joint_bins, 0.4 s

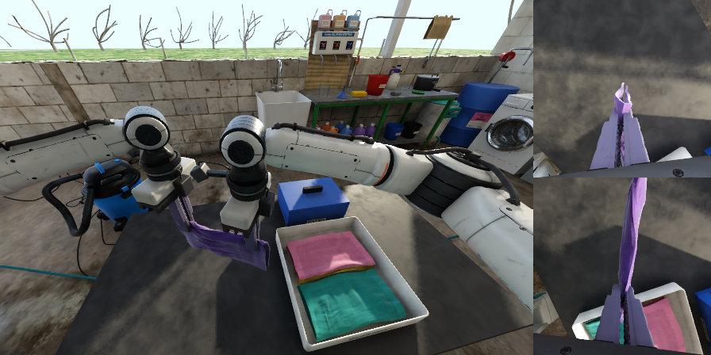R joints 88 8 -80 95 89 -100 15, 395 31 205, 0 0 -100, 95 -30 0, 6. L joints 91 46 -83 105 92 -97 -48, 449 202 203, 0 0 -100, 95 -30 0, 5. Torso joints 395. Base. Head 0 37. Camera 157 -1 578, 80 0 -61, 0 -100 0

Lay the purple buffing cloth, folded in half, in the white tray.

128 128 128 127 128 128 128 8 128 128 128 128 128 128 127 7 128 128 128 118 128 128
